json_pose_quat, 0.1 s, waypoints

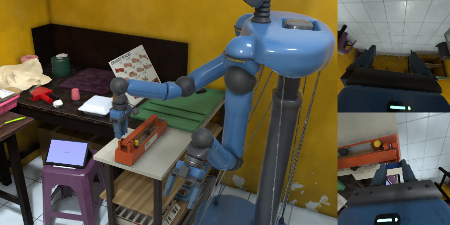R 567 217 146, 1 0 -100, 19 98 0, 42. L 228 544 118, 23 52 -83, -91 41 0, 94. Base. Camera 35 1485 932, 22 -87 -45, -97 -25 2
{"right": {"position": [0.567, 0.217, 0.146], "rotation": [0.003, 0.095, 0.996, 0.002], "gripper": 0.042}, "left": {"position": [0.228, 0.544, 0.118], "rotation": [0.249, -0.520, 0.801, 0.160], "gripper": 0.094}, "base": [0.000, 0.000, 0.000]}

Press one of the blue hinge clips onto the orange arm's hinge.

{"right": {"position": [0.566, 0.217, 0.142], "rotation": [0.004, 0.096, 0.995, 0.003], "gripper": 0.032}, "left": {"position": [0.228, 0.543, 0.118], "rotation": [0.245, -0.516, 0.805, 0.161]}, "base": [0.000, 0.001, 0.000]}
